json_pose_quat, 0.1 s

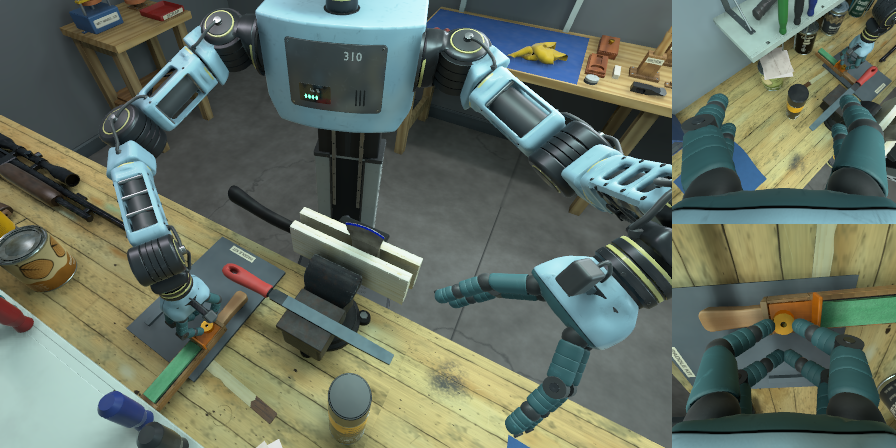R 530 -201 61, 0 0 -100, 92 -40 0, 16, tips 18 -16 129, 19 16 130, -19 6 126, -19 -6 126. L 623 264 388, 36 -65 -67, -87 -49 0, 112, tips 19 66 131, 19 -66 131, -19 -66 131, -19 66 131. Base. Camera 782 142 753, -62 -13 -77, -20 98 0
{"right": {"position": [0.530, -0.201, 0.061], "rotation": [0.001, -0.838, -0.546, 0.000], "gripper": 0.016, "thumb": [0.018, -0.016, 0.129], "index": [0.019, 0.016, 0.130], "middle": [-0.019, 0.006, 0.126], "ring": [-0.019, -0.006, 0.126]}, "left": {"position": [0.623, 0.264, 0.388], "rotation": [0.206, 0.790, -0.459, 0.351], "gripper": 0.112, "thumb": [0.019, 0.066, 0.131], "index": [0.019, -0.066, 0.131], "middle": [-0.019, -0.066, 0.131], "ring": [-0.019, 0.066, 0.131]}, "base": [0.000, 0.000, 0.000]}

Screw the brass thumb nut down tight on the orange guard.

{"right": {"position": [0.522, -0.195, 0.059], "rotation": [0.001, -0.950, -0.311, 0.000], "gripper": 0.000, "thumb": [0.018, -0.003, 0.125], "index": [0.019, -0.005, 0.122], "middle": [-0.019, -0.003, 0.123], "ring": [-0.019, 0.003, 0.123]}}
